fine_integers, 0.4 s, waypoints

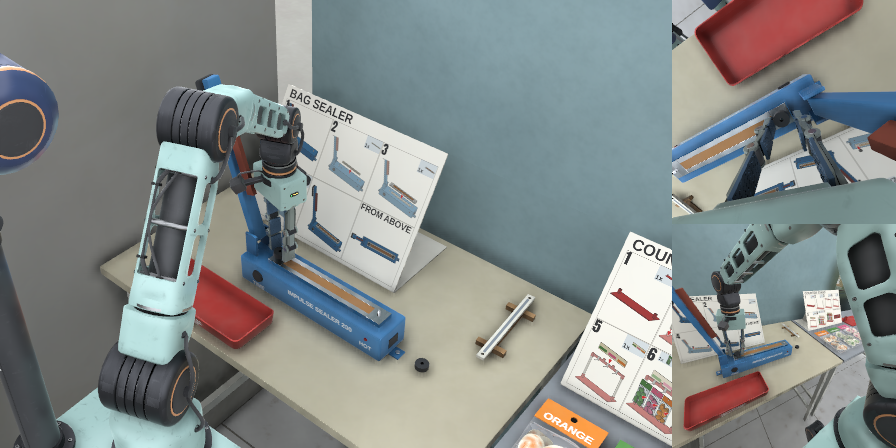R 511 172 100, -1 0 -100, 28 96 0, 34. Base. Camera -425 -657 1143, 63 47 -62, 61 -80 1
51137,17232,9994,-4390,-31040,12,3420,0,0,0

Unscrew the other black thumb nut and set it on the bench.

51046,17293,10010,-8894,-30071,24,1821,-3,-3,0
